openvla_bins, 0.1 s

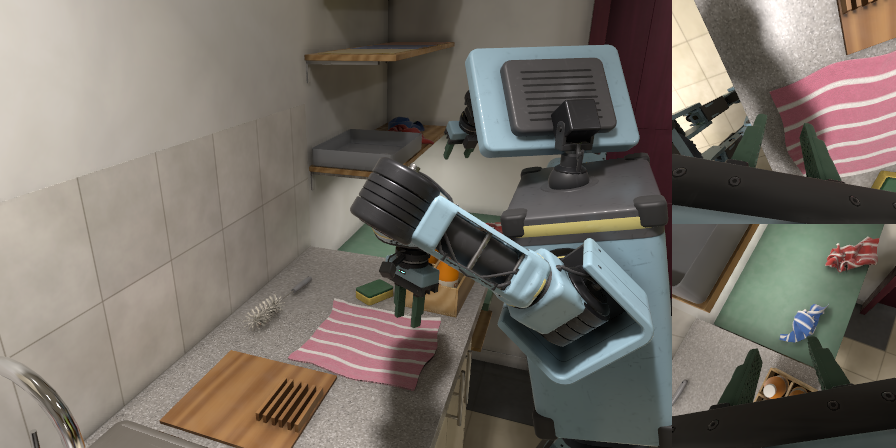R 354 -205 1543, -10 52 85, 98 -9 17, 53. L 148 191 1093, -3 94 34, -57 -29 76, 39. Base. Camera 1659, -2 -93 -36

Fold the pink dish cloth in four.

128 129 124 128 128 128 115 128 135 131 128 117 123 87 128 128 128
